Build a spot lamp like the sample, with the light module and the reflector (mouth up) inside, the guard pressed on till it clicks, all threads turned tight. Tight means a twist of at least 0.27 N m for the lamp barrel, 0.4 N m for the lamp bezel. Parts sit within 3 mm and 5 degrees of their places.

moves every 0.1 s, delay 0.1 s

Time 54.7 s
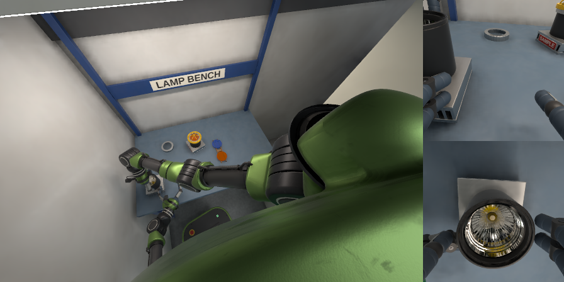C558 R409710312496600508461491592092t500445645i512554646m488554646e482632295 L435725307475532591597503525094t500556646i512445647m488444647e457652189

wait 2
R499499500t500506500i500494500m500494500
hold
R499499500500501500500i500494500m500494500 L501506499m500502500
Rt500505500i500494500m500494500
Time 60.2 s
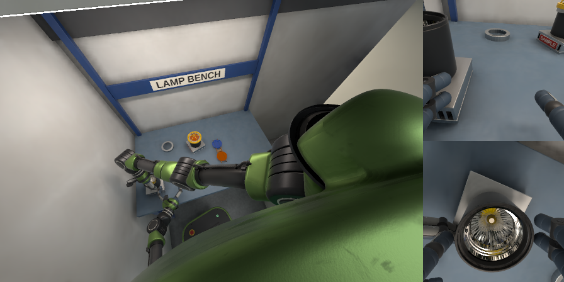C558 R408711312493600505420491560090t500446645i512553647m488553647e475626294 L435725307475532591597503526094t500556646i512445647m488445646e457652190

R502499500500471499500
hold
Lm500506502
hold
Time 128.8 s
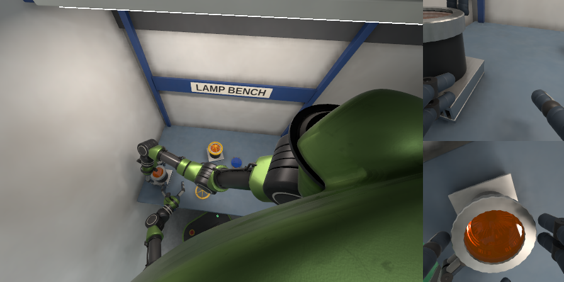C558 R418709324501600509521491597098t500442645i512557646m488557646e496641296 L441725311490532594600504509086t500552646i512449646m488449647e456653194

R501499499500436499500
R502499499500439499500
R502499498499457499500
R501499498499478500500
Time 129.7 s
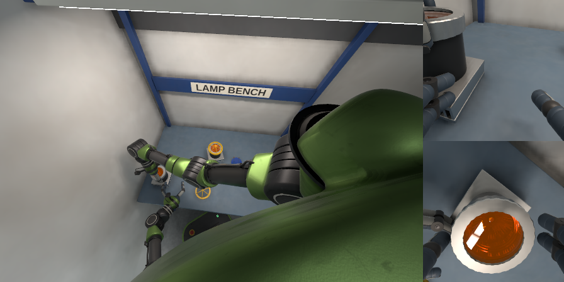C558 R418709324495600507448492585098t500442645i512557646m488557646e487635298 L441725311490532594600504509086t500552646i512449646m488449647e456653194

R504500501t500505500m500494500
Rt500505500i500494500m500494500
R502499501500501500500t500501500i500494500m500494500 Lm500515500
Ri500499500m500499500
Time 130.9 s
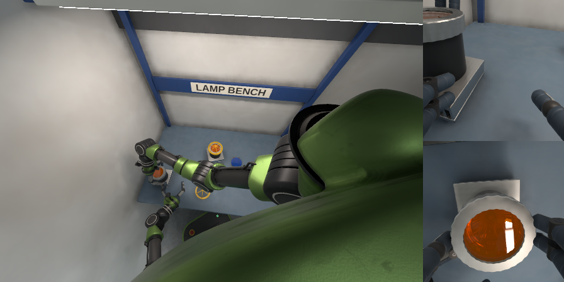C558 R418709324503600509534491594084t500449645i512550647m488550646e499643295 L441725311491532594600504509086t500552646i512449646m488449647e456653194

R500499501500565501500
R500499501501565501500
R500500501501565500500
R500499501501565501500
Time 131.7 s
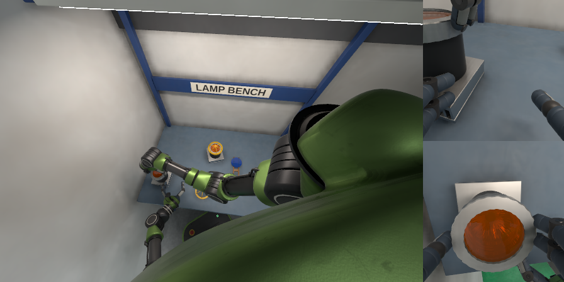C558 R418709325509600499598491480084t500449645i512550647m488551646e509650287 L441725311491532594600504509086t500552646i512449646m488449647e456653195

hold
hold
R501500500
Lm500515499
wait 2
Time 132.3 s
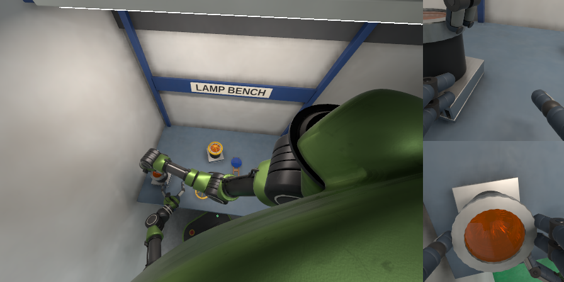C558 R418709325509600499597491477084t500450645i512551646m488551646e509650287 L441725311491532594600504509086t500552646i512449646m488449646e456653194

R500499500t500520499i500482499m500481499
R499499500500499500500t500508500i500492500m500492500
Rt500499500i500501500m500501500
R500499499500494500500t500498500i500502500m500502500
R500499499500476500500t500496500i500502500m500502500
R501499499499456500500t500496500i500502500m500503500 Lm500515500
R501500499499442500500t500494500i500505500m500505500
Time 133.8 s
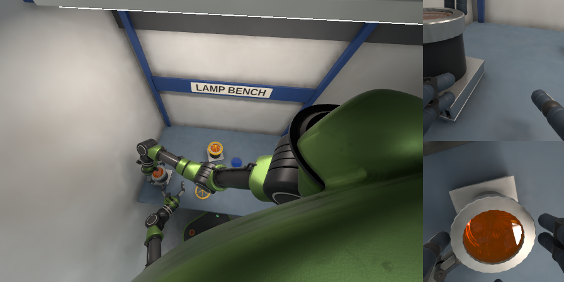C558 R418709324501600509512491599098t500442645i512557646m488558646e494640297 L441725311491532594600504509086t500552646i512449646m488449646e456653194

R501499499499439499500
R501499498499457499500
hold
Lm500514500
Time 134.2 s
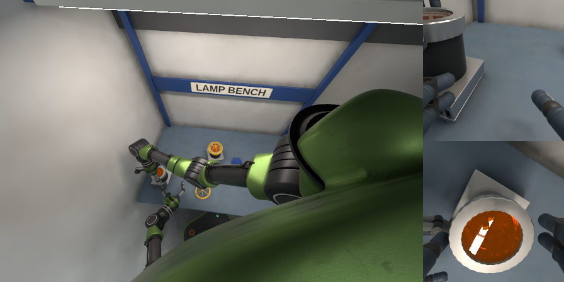C558 R418709324496600507450491586099t500442645i512557646m488558646e488635298 L441725311491532594600504509086t500552646i512449646m488449646e456653194

hold
hold
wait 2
R501500501
hold
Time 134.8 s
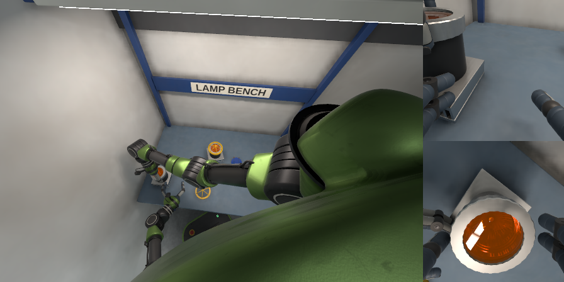C558 R418709324496600507448492585099t500442645i512557646m488558646e487635298 L441725311491532594600504509086t500552646i512449646m488449647e456653194

hold
hold
R502499499t500505500i500495500m500494500
R503499499t500506500i500494500
Rt500506500i500494500m500494500
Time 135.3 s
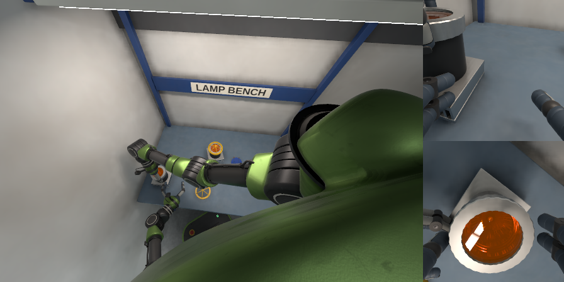C558 R418709324496600507448492585092t500445645i512554646m488554646e488635298 L441725311491532594600504509086t500552646i512449646m488449647e456653194

Rt500501500i500494500m500494500
R502499500500501500500i500494500m500494500
R501500500500505500500t500502501i500499501m500498501 Lm500514501
R501500500500523500500t500512501i500494501m500493501
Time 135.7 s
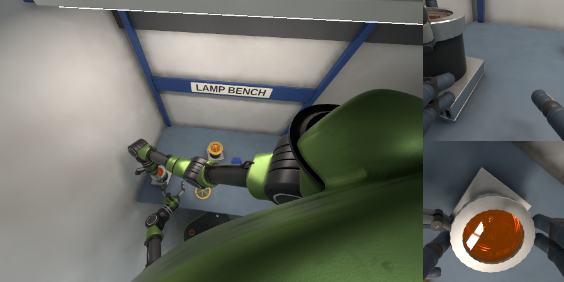C558 R418709324496600507449491586088t500445645i512550646m488551646e488635298 L441725311491532594600504509086t500552646i512449646m488449647e456653194

R501500499500543501500t500521499i500487500m500487500
R500500500500558501500t500527498i500481499m500480499 Lm500513500
R500500500500563501500t500525498
R500499501500565501500i500481499m500479499
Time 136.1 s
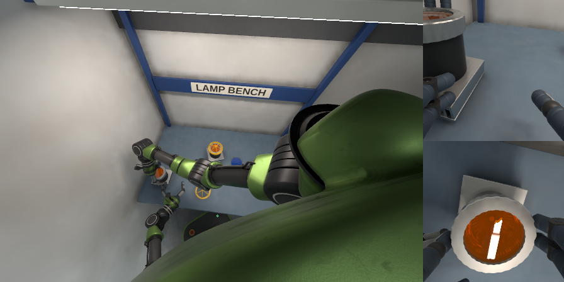C558 R418709324501600509505491599084t500449645i512550647m488551646e494640297 L441725311491532594600504509086t500552646i512449646m488449647e456653194

R500499500500565501500
R500499500500565501500 L504507495
R500499500500565501500 Lm500513499
R500499500500565501500
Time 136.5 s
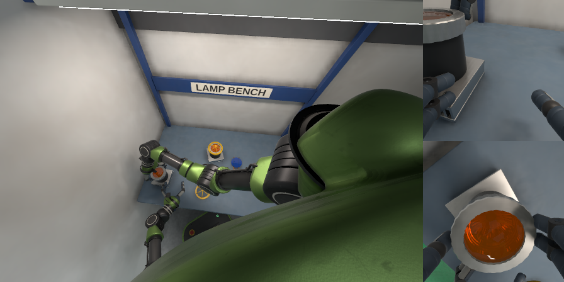C558 R418709324507600506574491567084t500449645i512550647m488550646e503646292 L441725311490532594600504509086t500552646i512449646m488449647e456653194

R500499500500565501500
R500499500501565501500
R500499500501561501500
R499499500501543502500
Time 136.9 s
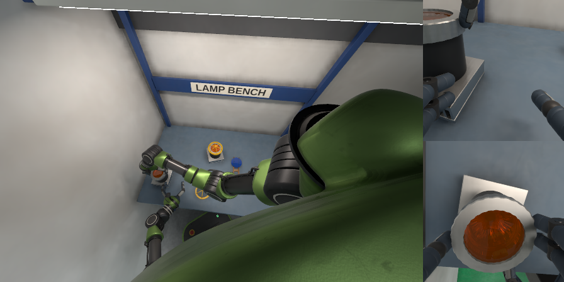C558 R418709325509600499600491496084t500449645i512550647m488551646e508649287 L441725311490532594600504509086t500552646i512449646m488449647e456653194

hold
R499499499501507501500
hold
hold
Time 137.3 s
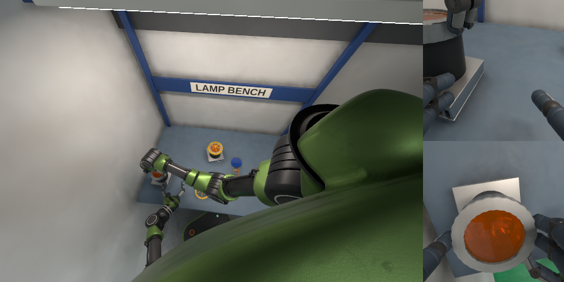C558 R418709325508600498597492477084t500450645i512550647m488551646e509650286 L441725311490532594600504509086t500552646i512449646m488449646e456653194

R500499499500500500500
hold
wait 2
R500499499501499501500t500520499i500483500m500482500
R499499499t500509500i500493500m500493500
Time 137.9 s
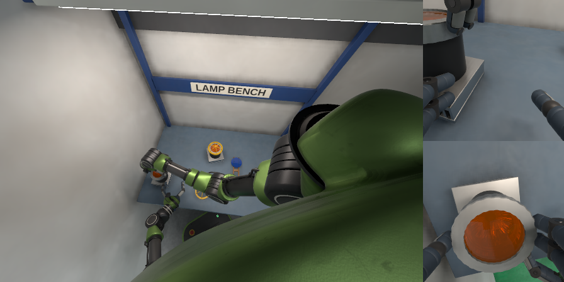C558 R418709325508600497597491476084t500450645i512550647m488551646e509650286 L441725311490532594600504509086t500552646i512449646m488449646e456653194

R499499499501498500500t500499500i500501500m500501500
R499499499501494500500t500498500i500502500m500502500
R499499499501476500500t500497500i500502500m500502500
R500499499501456500500t500496500i500503500m500503500
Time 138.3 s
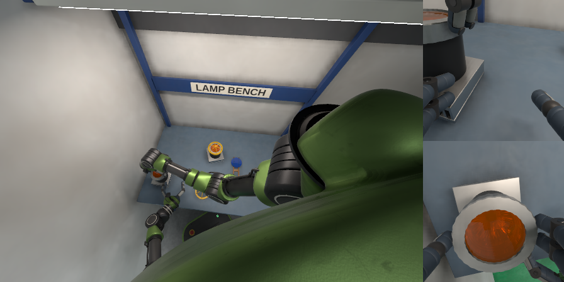C558 R418709325508600498598492480089t500448645i512553647m488554646e509650287 L441725311491532594600504509086t500552646i512449646m488449646e456653194

R501499500500442499500t500494500i500504500m500505500
R501499499500436500500i500504500m500505500
R501499499500435500500i500502500m500502500
R500499498500435500500t500499500m500499500
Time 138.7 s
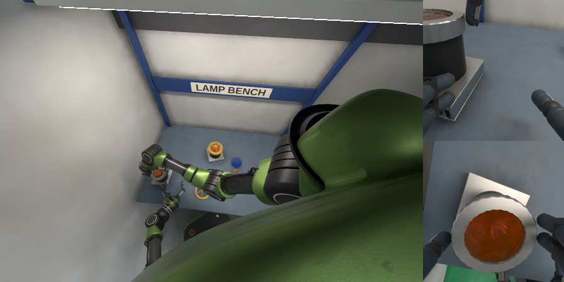C558 R418709325508600505589491545098t500442645i512557647m488558646e505647291 L441725311491532594600504509086t500552646i512449646m488449646e456653194

R500499499500435499500 Lm500513500
R501499499500435499500
R501499499499435499500
R501499498499436499500
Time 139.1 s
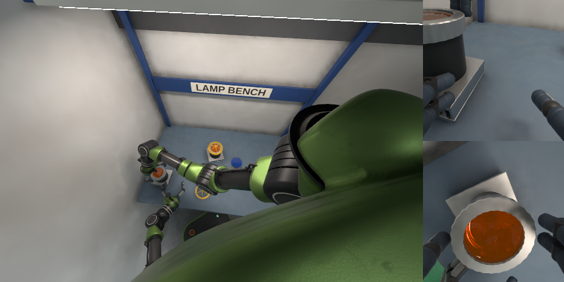C558 R418709324503599510531490595098t500442645i512557647m488557646e496641296 L441725311491532594600504509086t500552646i512449646m488449646e456653194

R501499498499436499500 Lm500513501
R501499498500439500500
R501499498499457500500
R501499499500478500500
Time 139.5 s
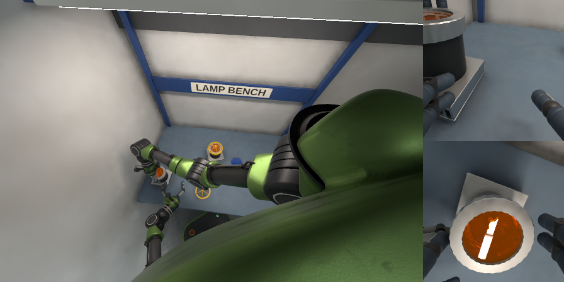C558 R418709324496600509458490590098t500442645i512557647m488557646e488636298 L441725311490532594600504509086t500552646i512449646m488449647e456653194

hold
R501500500
R501500500500500500500
hold
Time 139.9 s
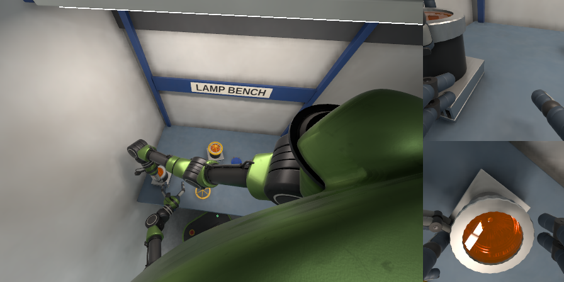C558 R418709324495600508448491585098t500442645i512557647m488557646e487635298 L441725311490532594600504509086t500552646i512449646m488449647e456653194

Lm500512500
Rt500505500i500496500m500495500
R502500500i500495500m500494500 Lm500512499
R503500500t500506500i500495500m500494500
R503500500500501500500t500502500i500495500m500494500
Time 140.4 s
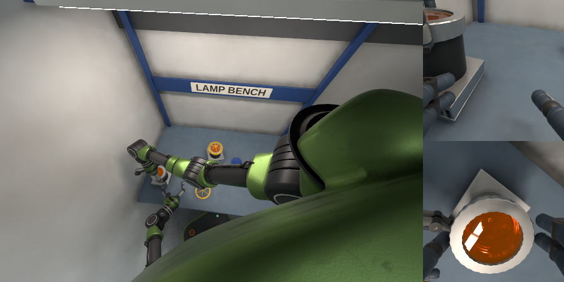C558 R418709324495600508448491585090t500446645i512553647m488552646e488635298 L441725311491532594600504509086t500552646i512449646m488449647e456653194

Rt500500501i500495500m500494500
Ri500495500m500499500
R501499500500504500500i500495500
R501499500500522500500t500505500i500497500m500496500
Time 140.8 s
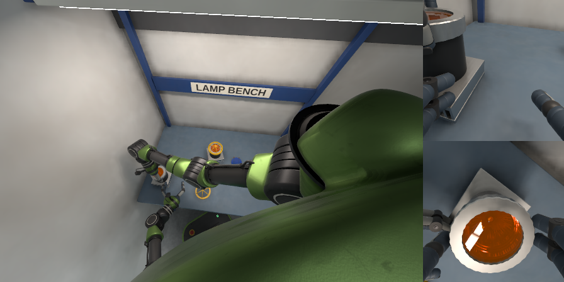C558 R418709324495600508449491586088t500445646i512549646m488551646e488635298 L441725311491532594600504509086t500552646i512449646m488449646e456653194

R500499500500543500500t500515499i500491500m500488500
R501500500500558500500t500524499i500485500m500481500
R500500500500564500500t500524498i500482499m500480499
R500499500500565501500t500525498i500481499m500478499
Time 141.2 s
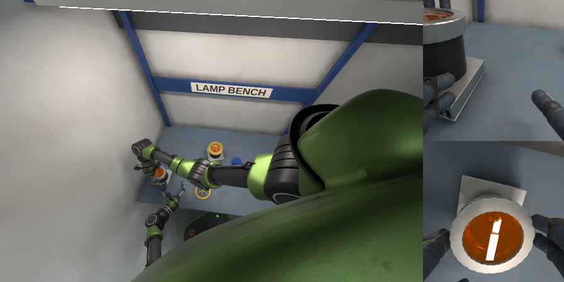C558 R418709324501600510505490599084t500448645i512548646m488550646e494639297 L441725311491532594600504509086t500552646i512449646m488449646e456653194

R500499500500566501500
R500499499500565501500 Lm500512500
R499499499500565501500
R499499499500565501500
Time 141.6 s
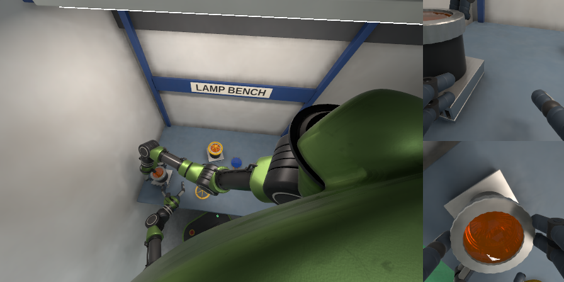C558 R418710325508599506574490567083t500449645i512549646m488550646e502645293 L441725311491532594600504509086t500552646i512449646m488449646e456653194

R499499500501565501500 Lm500512501
R499499500501565501500
R499499500501561501500
R498499499501543501500
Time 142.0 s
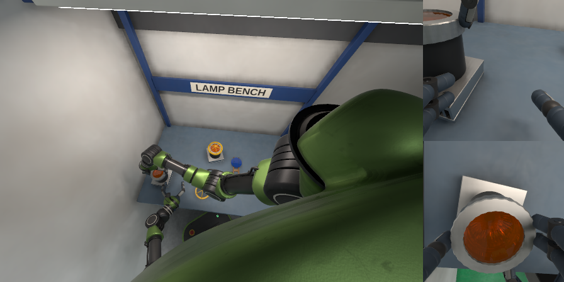C558 R418710325510599499599490496083t500449645i512549647m488550646e507649288 L441725311490532594600504509086t500552646i512449646m488448647e455653194

R498499499501522501500
Lm500513500
hold
hold
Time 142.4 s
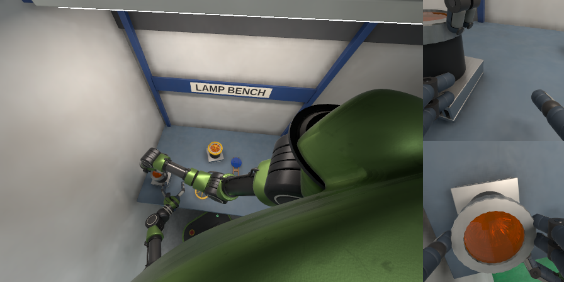C558 R418710325509600497597490477083t500450645i512549646m488551646e508649287 L441725311490532594600504509086t500552646i512449646m488448647e455653194

R500500499500500500500
hold
Lm500514500
hold
Rt500519499i500482499m500480499
R499499499t500508500i500493500m500492500
R498499499501499500500t500499500i500501500m500501500
R497498498t500498500i500502500m500502500
R498498498501497500500t500497500i500502500m500502500
R499499499501481500500t500496500i500502500m500502500
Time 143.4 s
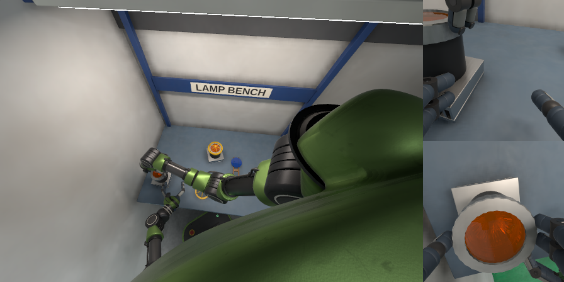C558 R417710325509600497597490477088t500448645i512553646m488554646e508649287 L441725311490532594600504509086t500552646i512449646m488449647e456653194

R500499499500460500500t500494500i500504500m500504500
R501499500500443500500i500504500m500505500
R501499499500437500500m500503500
R501499499500435501500i500501500m500499500 Lm500513499
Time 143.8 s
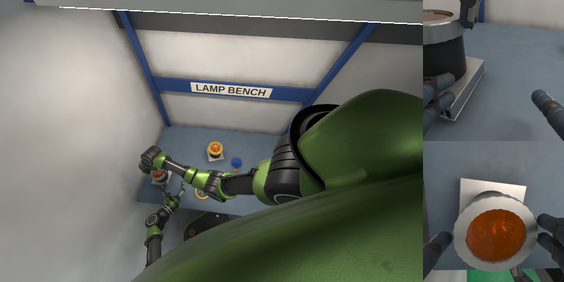C558 R418709325510599502597490523098t500443645i512557646m488558646e506648290 L441725311491532594600504509086t500552646i512449646m488449647e456653194

R500499499500435501500
R500499499499435501500i500499500
R501499499499435500500
R501499498500435500500
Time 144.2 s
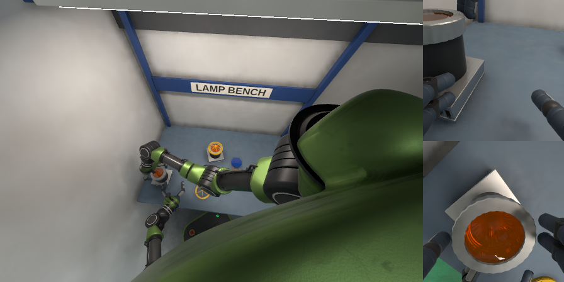C558 R418709325505600508552490585098t500442645i512557646m488557646e499643295 L441725311490532594600504509086t500552646i512449646m488449646e456653194

R501499498500435500500 Lm500512500
R500499498500436500500
R500499498500437499500
R501499498499453499500
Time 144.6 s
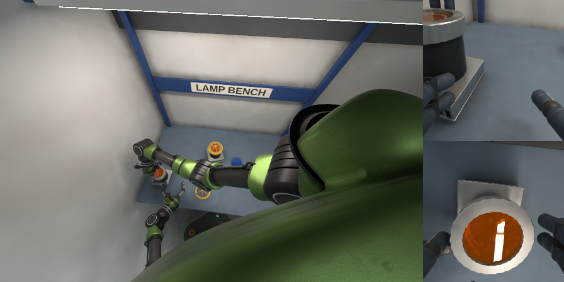C558 R417709324497600510478490597098t500442645i512557646m488557646e490637298 L441725311491532594600504509086t500552646i512449646m488449646e456653194

R501499498499474499500
hold
Lm500512501
hold
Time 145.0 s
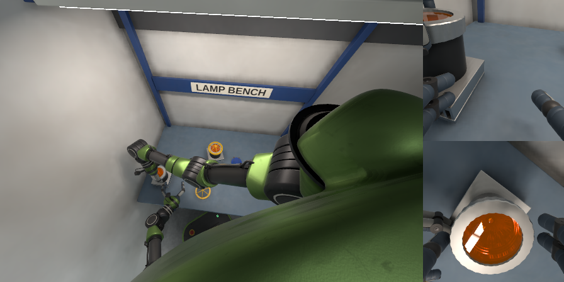C558 R418709324495600507448491585098t500442645i512557646m488557646e487634298 L441725311491532594600504509086t500552646i512449646m488449646e456653194

Rt500503500i500497500m500496500
R502500501t500506500i500494500m500494500
R504500501m500494500
R504500502t500506500i500494500m500494500
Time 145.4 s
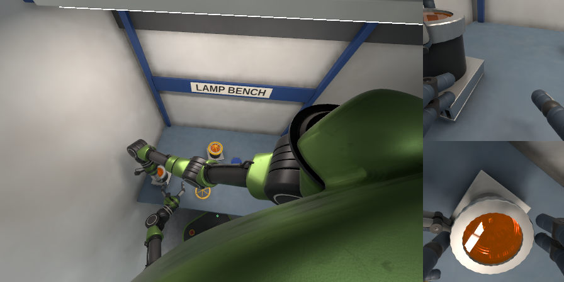C558 R418709324495600507448491585089t500446645i512553646m488552646e487635298 L441725311491532594600504509086t500552646i512449646m488449647e456653194

Rt500501500i500494500m500494500
R502499501501501500500i500494500m500499500
R502499500501503500500t500503501i500498501m500498501
R501500500500518500500t500514501i500493501m500491501 Lm500511500
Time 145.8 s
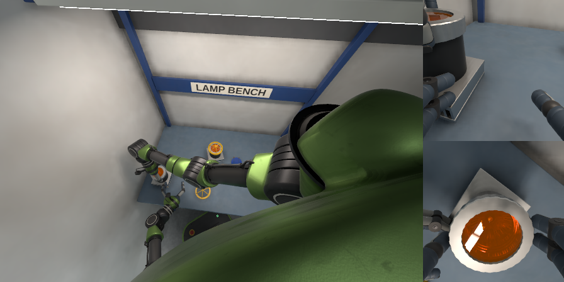C558 R418709324495600508449491586087t500446645i512549646m488551646e488635298 L441725311491532594600504509086t500552646i512449646m488450647e456653194

R501500500500537501500t500523499i500486500m500484500
R500500500500553501500t500527498i500481499m500480499
R500500500500560501500
R500500500500562501500t500525498
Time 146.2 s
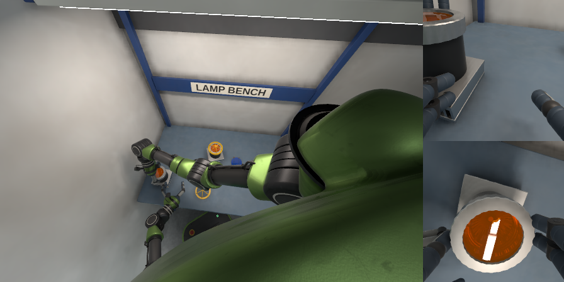C558 R418709324500600510499490600083t500449645i512548647m488550647e493639297 L441725311491532594600504509086t500552646i512449646m488449647e456653194

R500500500500562501500m500480499
R500500500500558501500
R499499500500552501500
R499499500500545501500
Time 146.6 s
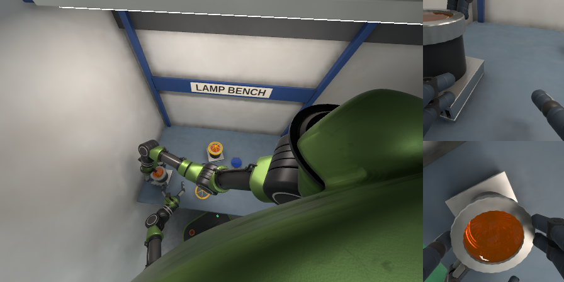C558 R418709325506600507564491577083t500449645i512549647m488550647e501645293 L441725311490532594600504509086t500552646i512449646m488449647e456653194

R499499500500540501500 Lm500511499
R499499500500533501500
R499499499500528501500
R499499499500521501500
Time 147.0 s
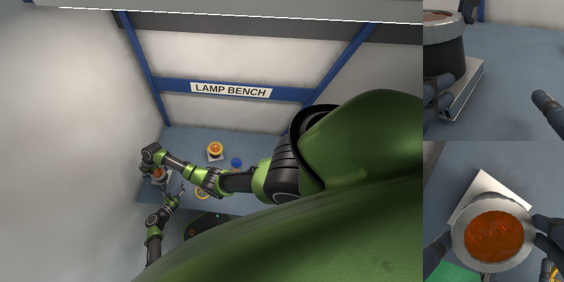C558 R418710325508600504590491543083t500450645i512549647m488551646e505647291 L441725311490532594600504509086t500552646i512449646m488448646e456653194

R499499499500516501500 Lm500512500
R499499499501510501500
R499499499501506500500
Lm500512501
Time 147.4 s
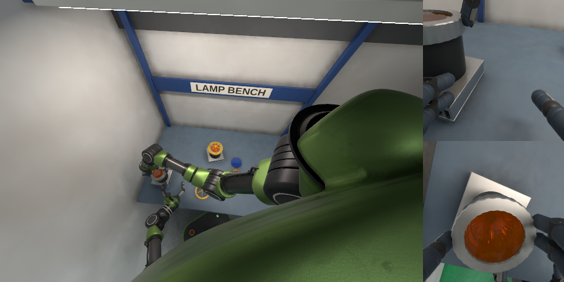C558 R418710325508600503595491530083t500450645i512550647m488551646e506648289 L441725311491532594600504509086t500552646i512449646m488448646e455653194

hold
R499499499500501501500
hold
Lm500513500
hold
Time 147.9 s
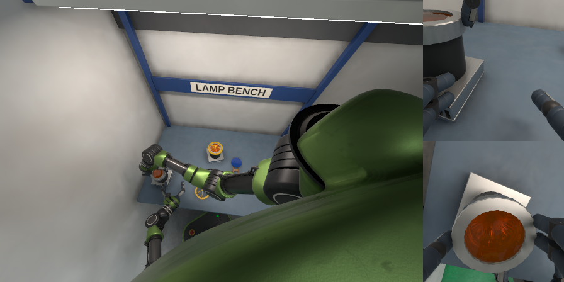C558 R418710325508600503595491529083t500450645i512550647m488551646e507648289 L441725311490532594600504509086t500552646i512449646m488449646e456653194

R499499499500503500500
R499499499500505500500
R499499499500507500500
R499499499500508501500
Lm500513501
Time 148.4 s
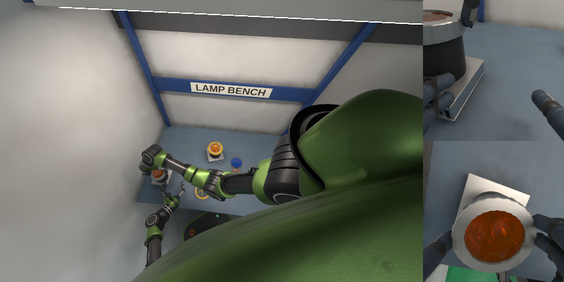C558 R418710325509600502597491524083t500450645i512550647m488551646e507648289 L441725311490532594600504509086t500552646i512449646m488449646e456653194

hold
hold
R499499499501504500500
R499499499500507500500 Lm500513500
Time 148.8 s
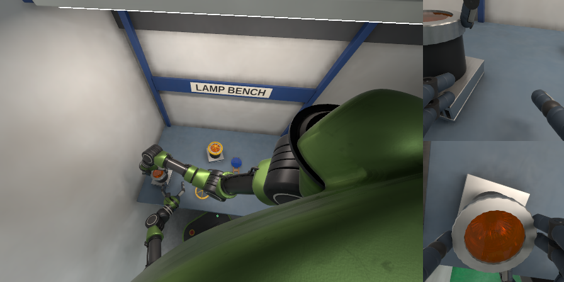C558 R418710325509600502597491521083t500450645i512550647m488551646e507648289 L441725311490532594600504509086t500552646i512449646m488449647e456653194

R499499499500508500500
R499499499500508501500
hold
hold
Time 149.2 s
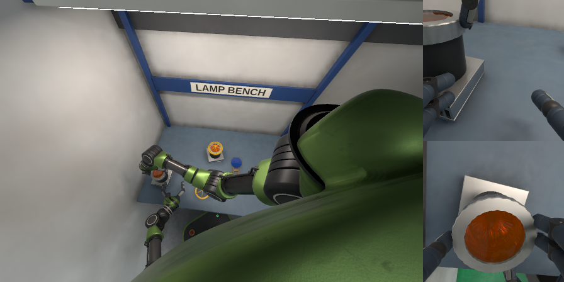C558 R418710325509600501599491515083t500450645i512550647m488551646e507649289 L441725311490532594600504509086t500552646i512449646m488449647e456653194

Rt500522499i500479499m500477499
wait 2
R499498499t500511500i500489500m500488500
Rt500500499i500500501m500500501
R499497499t500499500i500501500m500501500 Lm500513499
R499496499t500497500i500502500m500502500
R500489498t500496500i500503500m500502500
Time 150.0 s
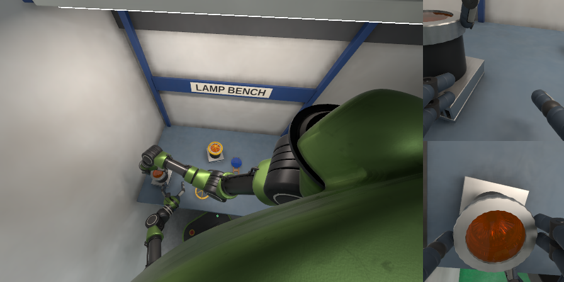C558 R417709325508600501599492513087t500449645i512553647m488555647e508649288 L441725311490532594600504509086t500552646i512449646m488449647e456653194

R502481498501501501500t500491500i500507500m500506500
R512475495505500510500t500489500i500511500m500511500
R525476492510500520500i500508500m500507500
R543484485514499530500i500503500m500502500 Lm500512500
